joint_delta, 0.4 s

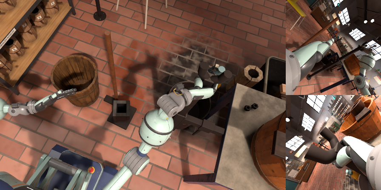R joints 87 22 -7 63 -16 -69 106, 757 -496 1055, 100 0 -9, -1 -100 -7, 4, tips 8 36 121, 18 58 122, 4 53 122, -12 61 120. L joints 98 64 -102 130 145 9 36, 471 45 799, -10 -100 0, -99 10 3, 28, tips 55 -104 75, 26 -140 101, 5 -154 102, -18 -145 97. Torso joints 13. Camera 291 -354 1719, 39 8 -92, 36 -93 7

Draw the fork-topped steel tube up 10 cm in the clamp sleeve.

R553498485460503502460496t511528488i502487496m500498499r500499500 L496505504504497500501501t500500500i501498497m500500500r500500500
